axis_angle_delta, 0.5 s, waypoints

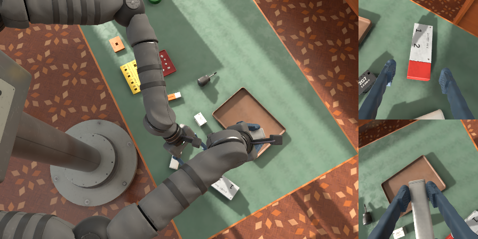R 774 69 229, 47 36 -81, 41 -90 -16, 30. L 622 -17 80, 58 -38 -72, -53 -85 2, 82. Camera 566 -124 1055, -4 25 -97, 99 11 -1

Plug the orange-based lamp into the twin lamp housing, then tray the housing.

right position: 0.0 0.0 0.0; gripper: 2.0
left position: 0.6 -1.3 -0.7; rotation: 0.65 0.39 0.65 2.6
